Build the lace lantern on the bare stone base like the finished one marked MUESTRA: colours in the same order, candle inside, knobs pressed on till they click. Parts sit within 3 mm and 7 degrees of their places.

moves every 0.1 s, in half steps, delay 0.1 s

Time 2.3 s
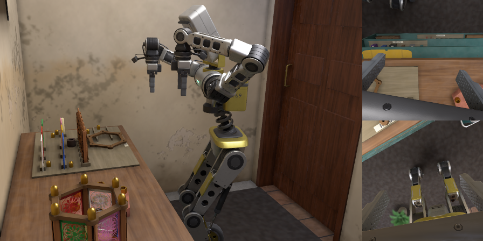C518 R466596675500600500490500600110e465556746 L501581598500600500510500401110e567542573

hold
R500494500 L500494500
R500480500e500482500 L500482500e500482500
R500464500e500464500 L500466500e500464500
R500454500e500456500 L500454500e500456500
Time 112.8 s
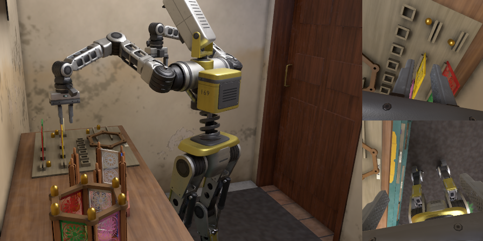C518 R470580692500600500573500568110e525540736 L382615597500600499409500458027e429540648

L452522560500518500500
L471524536500512500500
L487520515
hold
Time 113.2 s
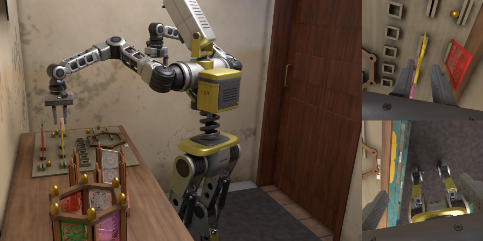C518 R470580692500600500573500568110e525540736 L374620606500600499406500467027e428544649

L499502499501500501500
hold
L500500500
L500506500
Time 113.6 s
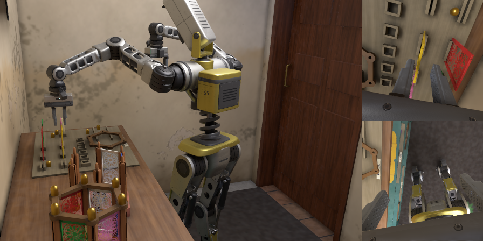C518 R470580692500600500573500568110e525540736 L374621606500600500406500467027e428544649

L499518501
L499534501
L499550501
L500550500
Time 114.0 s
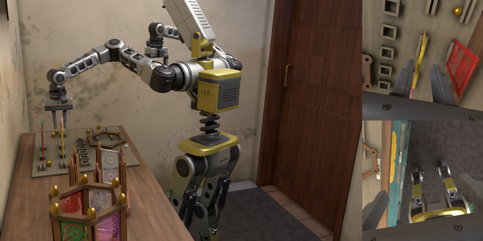C518 R470580692500600500573500568110e525540736 L374628606500600500406500467027e427548649

L501536499
L501520499
hold
hold
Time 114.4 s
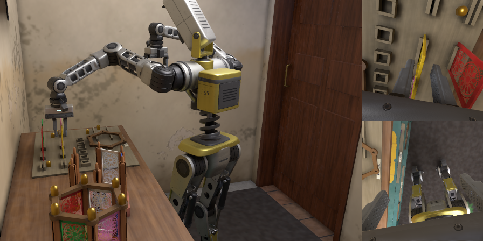C518 R470580692500600500573500568110e525540736 L374633606500600500406500467027e426551649

L500500500500500500495
hold
L500500500500500500495
hold
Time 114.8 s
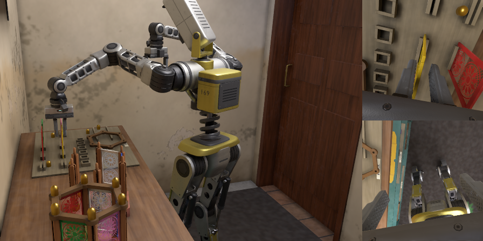C518 R470580692500600500573500568110e525540736 L374633606500600500406500467016e426551649

L500498500500500500495
hold
L500500500500500500497
hold
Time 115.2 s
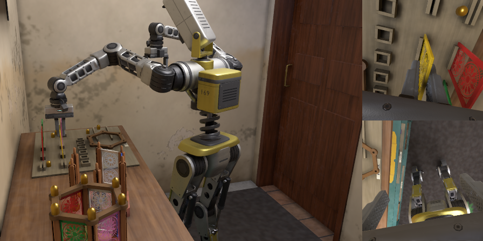C518 R470580692500600500573500568110e525540736 L374633606500600500406500467007e426551649

L500500500500500500497
L500500500
hold
hold
L500484500
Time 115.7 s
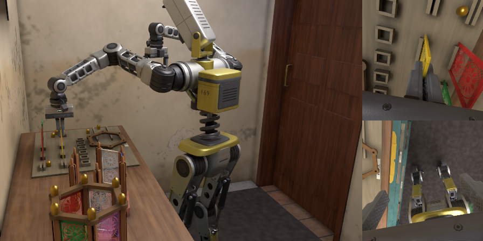C518 R470580692500600500573500568110e525540736 L374633606500600500406500467003e426551649

L501466496500500500505
L507444479
L518430458500502500500
L527436435500504500500e502450473
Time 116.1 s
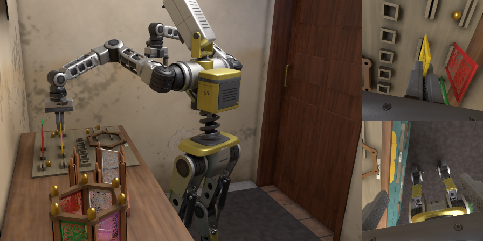C518 R470580692500600500573500568110e525540736 L376622602499600500405499468004e427544648

L532448419
L537456412500504500500
L537458412
L537456412499504499500
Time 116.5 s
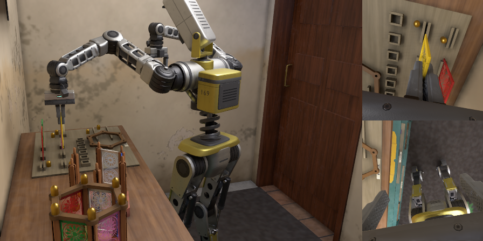C518 R470580692500600500573500569110e525540736 L384611583499600500405499470004e425535638

L535456410499504499500
L535458410500504500500
L535458410500504500500
L537456412e495470438
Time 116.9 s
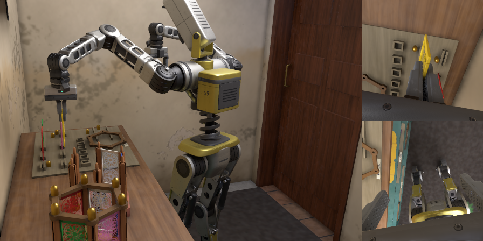C518 R470580692500600500573500568110e525540736 L392601563499600500404500473004e422529626

L537456412499504499500e498472435
L535458410
L535458410499504501500
L535456410499504501500
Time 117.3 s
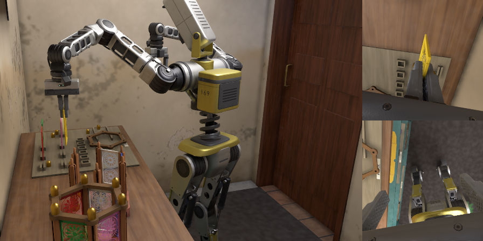C518 R470580692500600500573500568110e525540736 L400591543500600500403500476004e422524610

L537456412500504500500
L535460410500504500500
L537462409500504500500
L538468407
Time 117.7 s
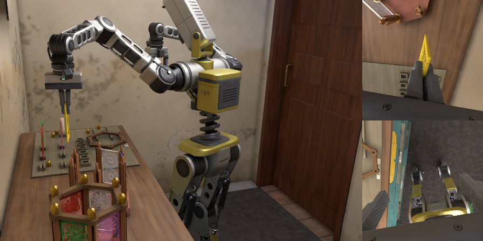C518 R470580692500600500573500568110e525540736 L409582523500600500402500479004e424522593

L537476406499504501500
L536488407
L533498416499504499500e507534424
L524512444e491542450
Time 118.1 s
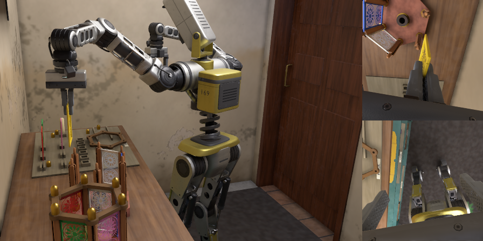C518 R470580692500600500573500568110e525540736 L417579503500600500402500482004e428526574

L510520473e492528477
L504514490499500501500e496512493
Le499502499
L500500500
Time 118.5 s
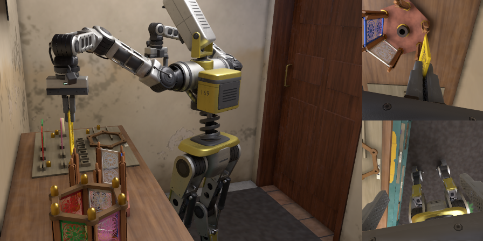C518 R470580692500600500573500568110e525540736 L418582499499600500402499482004e426529571

hold
hold
hold
L501510501
L501522501
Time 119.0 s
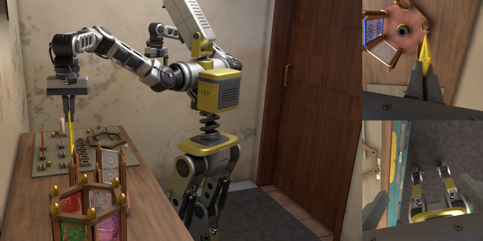C518 R470580692500600500573500568110e525540736 L418582499499600500402499482004e426529571

L501530501
L500532500
L500530500
L500524500
